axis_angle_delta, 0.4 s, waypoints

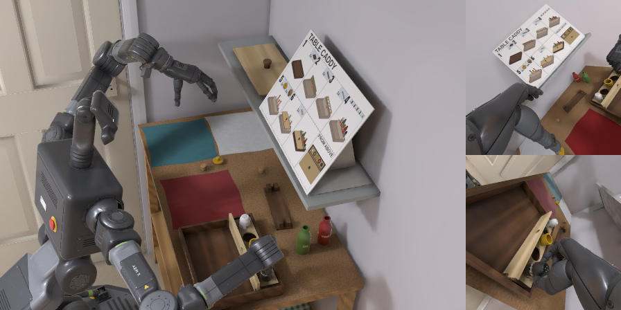R 432 -462 88, 30 -8 -95, 26 97 0, 17, tips 15 24 124, 15 66 125, 7 45 62, -10 43 56, -22 42 51. L 450 -11 393, 21 -16 -97, -77 58 -26, 96, tips 15 12 123, 21 -106 124, 4 -106 125, -13 -107 122, -28 -104 102. Base. Camera -270 -1378 1468, 41 65 -64, 86 -52 2

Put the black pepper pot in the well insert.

right position: 0.0 -0.1 -1.0; gripper: 0.2; thumb: 0.2 2.0 -0.6; index: 0.3 -2.1 -0.7; middle: 0.0 -0.1 0.1; ring: 0.0 0.0 0.0; little: 0.0 0.0 0.0
left position: 0.0 0.0 0.0
base: 0.0 0.0 0.0
